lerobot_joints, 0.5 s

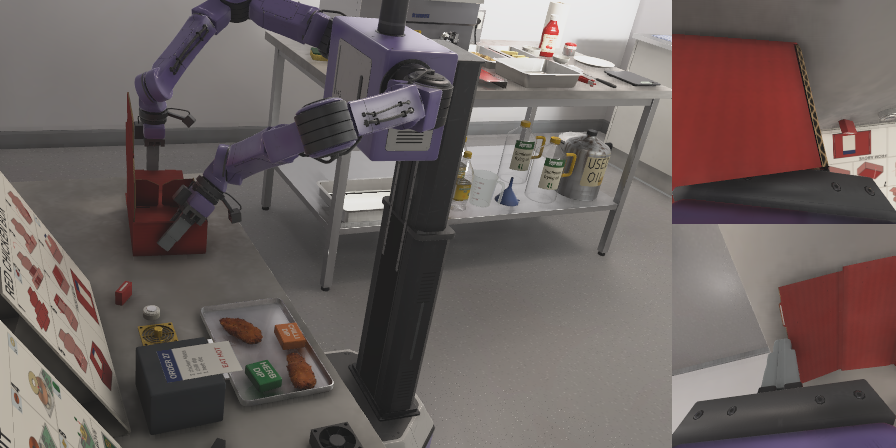R joints 108 36 43 90 -56 -66 64, 532 -244 880, 0 -4 -100, 4 100 -4, 0. L joints 92 33 57 107 -123 -79 114, 555 145 876, 65 15 -74, 3 97 23, 24. Torso joints 803. Base. Camera 755 1462 1603, -36 -82 -44, -93 34 13
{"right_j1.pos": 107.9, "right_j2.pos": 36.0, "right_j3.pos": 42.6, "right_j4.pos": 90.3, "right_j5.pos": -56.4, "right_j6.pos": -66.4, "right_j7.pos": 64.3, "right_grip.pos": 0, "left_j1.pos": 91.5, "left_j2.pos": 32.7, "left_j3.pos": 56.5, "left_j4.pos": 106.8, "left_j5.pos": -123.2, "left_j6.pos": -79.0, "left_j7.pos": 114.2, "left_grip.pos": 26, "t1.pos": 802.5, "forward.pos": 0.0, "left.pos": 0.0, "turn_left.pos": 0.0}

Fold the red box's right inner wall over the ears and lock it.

{"right_j1.pos": 107.5, "right_j2.pos": 39.2, "right_j3.pos": 42.7, "right_j4.pos": 90.0, "right_j5.pos": -55.9, "right_j6.pos": -64.8, "right_j7.pos": 60.1, "right_grip.pos": 0, "left_j1.pos": 90.4, "left_j2.pos": 30.9, "left_j3.pos": 55.9, "left_j4.pos": 105.3, "left_j5.pos": -124.4, "left_j6.pos": -81.4, "left_j7.pos": 116.6, "left_grip.pos": 0, "t1.pos": 800.6, "forward.pos": 0.0, "left.pos": 0.0, "turn_left.pos": 0.0}
